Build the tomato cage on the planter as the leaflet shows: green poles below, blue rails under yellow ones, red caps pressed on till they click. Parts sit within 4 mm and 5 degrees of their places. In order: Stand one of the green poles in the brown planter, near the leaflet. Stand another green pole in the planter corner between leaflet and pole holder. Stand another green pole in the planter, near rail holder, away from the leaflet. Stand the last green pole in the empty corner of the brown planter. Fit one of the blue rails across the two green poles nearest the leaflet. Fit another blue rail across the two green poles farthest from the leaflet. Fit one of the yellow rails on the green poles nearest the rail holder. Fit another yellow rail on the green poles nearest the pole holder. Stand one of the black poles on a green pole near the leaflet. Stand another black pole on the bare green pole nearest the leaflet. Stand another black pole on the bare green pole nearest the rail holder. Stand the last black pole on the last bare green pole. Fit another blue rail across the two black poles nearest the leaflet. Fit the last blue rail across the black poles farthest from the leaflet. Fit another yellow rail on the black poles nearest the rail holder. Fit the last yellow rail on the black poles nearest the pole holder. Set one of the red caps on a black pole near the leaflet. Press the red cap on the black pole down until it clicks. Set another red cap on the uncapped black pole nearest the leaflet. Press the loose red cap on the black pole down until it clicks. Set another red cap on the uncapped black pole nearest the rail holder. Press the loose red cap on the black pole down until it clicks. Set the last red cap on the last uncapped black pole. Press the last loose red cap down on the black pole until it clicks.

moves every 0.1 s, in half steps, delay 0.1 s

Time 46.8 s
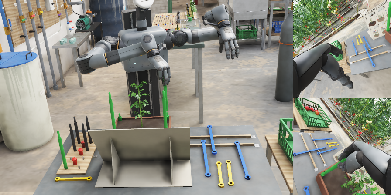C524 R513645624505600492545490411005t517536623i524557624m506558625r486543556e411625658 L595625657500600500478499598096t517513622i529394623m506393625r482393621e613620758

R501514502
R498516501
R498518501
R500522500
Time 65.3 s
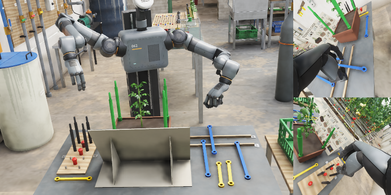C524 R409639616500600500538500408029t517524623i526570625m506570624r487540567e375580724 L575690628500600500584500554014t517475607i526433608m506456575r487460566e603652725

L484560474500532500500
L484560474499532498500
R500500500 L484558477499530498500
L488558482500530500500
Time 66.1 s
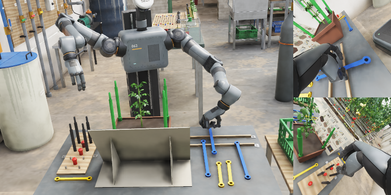C524 R409639616500600500538500408029t517524623i526570625m506570624r487540567e375580724 L569716619500600501599500513014t517475607i526433608m506456575r487460566e587656705

hold
hold
hold
hold
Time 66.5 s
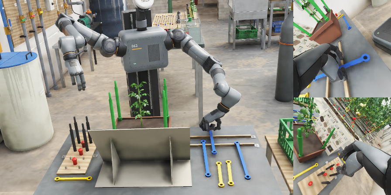C524 R409639616500600500538500408029t517524623i526570625m506570624r487540567e375580724 L569718619501600500599499512014t517475607i526433608m506456575r487460566e586657705

L503520503t500495500i500504500
L505538506501498502500
L504530505i500504500
Li500504500
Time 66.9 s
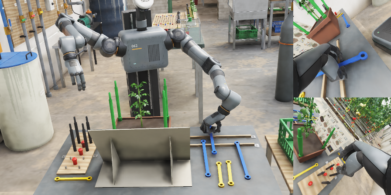C524 R409639616500600500538500408029t517524623i526570625m506570624r487540567e375580724 L569723620500600501599500513009t517471607i525436608m506456575r487460566e585658705

Lt500499500i500504500
Lt500498500i500504500
L500500500t500498500i500504500
Lt500497500i500504500
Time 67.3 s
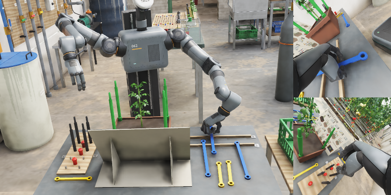C524 R409639616500600500538500408029t517524623i526570625m506570624r487540567e375580724 L569724620500600501599500513004t518469607i525441609m506456575r487460566e585658705

Lt500501500i500500501
Lt501496498i500504498m500500499r500500499
L500494500t501491496i499508495m500500497r500500497
L500488500t502487494i499511492
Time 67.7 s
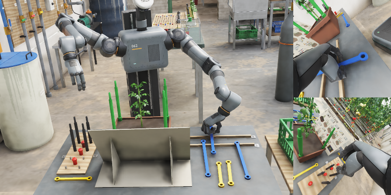C524 R409639616500600500538500408029t517524623i526570625m506570624r487540567e375580724 L569724620500600501599500513003t518468607i525443609m506456574r487460566e585658705

L500480500i499511493m500500497r500500497
L500476503t502487495i499513493m500500497r500500497
L501482502m500500497r500500497
L500494500m500500497r500500497
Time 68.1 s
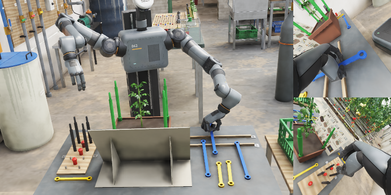C524 R409639616500600500538500408029t517524623i526570625m506570624r487540567e375580724 L569720620500600501599500513002t517467607i525443609m506456570r487460562e586658705

Li499513492m500500497r500500497
hold
L501496502m500500497r500499498
L501480502500496500500
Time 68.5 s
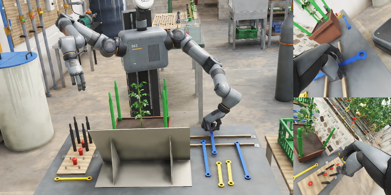C524 R409639616500600500538500408029t517524623i526570625m506570624r487540567e375580724 L569719620500600501599500513001t517467607i525443609m506456567r487460559e586657705

L500460500500490500500
L498440501499486498500m500499498r500499499e529484523
L500424503499482498500
L501408502498478501500
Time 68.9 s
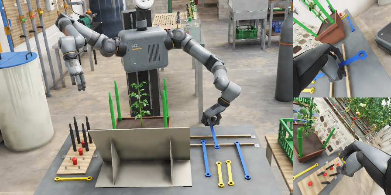C524 R409638616500600500538500408029t517524623i526570625m506570624r487540567e375579724 L569709620501600500598499521002t517467607i525443609m506455564r487458557e590656708

L500398500498476501500
L498394501500474500500
L498394501500474500500
L497394500500474500500
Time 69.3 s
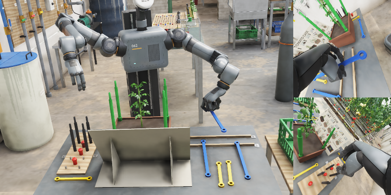C524 R409639616500600500538500408029t517524623i526570625m506570624r487540567e375579723 L569687620501600500592499539002t517467607i525443609m506455564r487458557e597651713

L493394498499474498500e519460505
L486396499499474498500
L479396497500474500500
L471400493500474500500
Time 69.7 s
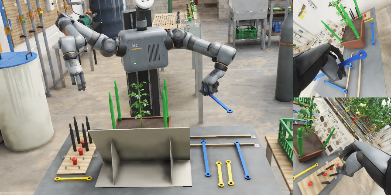C524 R409639616500600500538500408029t517524623i526570625m506570624r487540567e375579723 L567664619502600499582499557002t517467607i525443609m506455564r487458557e601643715

L463406489500474500500
L452408485499474498500
L439414483499474498500
L429426480499474498500
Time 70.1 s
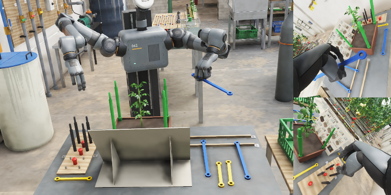C524 R409639616500600500538500408029t517524623i526570625m506570624r487540567e375579724 L558643617503600499570498572002t517467607i525443609m506455564r487458557e600635710

L421436477498474501500
L413444473498474501500
L410452473499476498500
L406460471499476498500
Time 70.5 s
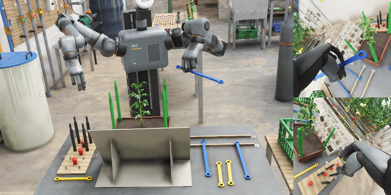C524 R409639616500600500538500408029t517524623i526570625m506570624r487540567e375579724 L540630611504600500554498584002t517467607i525443609m506455564r487458557e593628699

L403466471499474498500
L402474472499474498500
L401480470499474498500
L401488470500474500500
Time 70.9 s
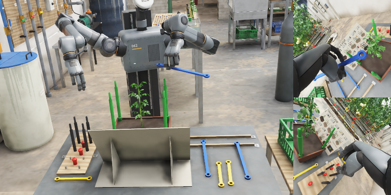C524 R409639616500600500538500408029t517524623i526570625m506570624r487540567e375579724 L519623605505600501537497593002t517467607i525443609m506455564r487458557e579621688

L398494470498474501500
L399502469497474500500e416470471
L399508469499474498500
L399514469499474498500
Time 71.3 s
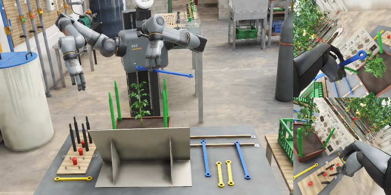C524 R409639616500600500538500408029t517524623i526570625m506570624r487540567e375579724 L497622599506600502518497598002t517467607i525443609m506455564r487458557e561614680

L401520470499476498500
L403526471499476498500
L406532471500476500500
L424542477500478500500t503487495i499513491r500499499
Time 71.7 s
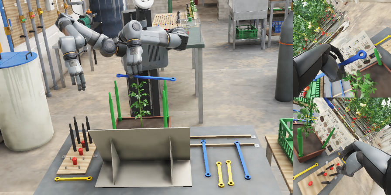C524 R409639616500600500538500408029t517524623i526570625m506570624r487540567e375579724 L476627592507600503498497600002t517467607i525443609m506455564r487458557e536609677

L448550484499482498500e417498522
L474552490498490501500e468506508
L496542495e509510495
L504526499e518508493
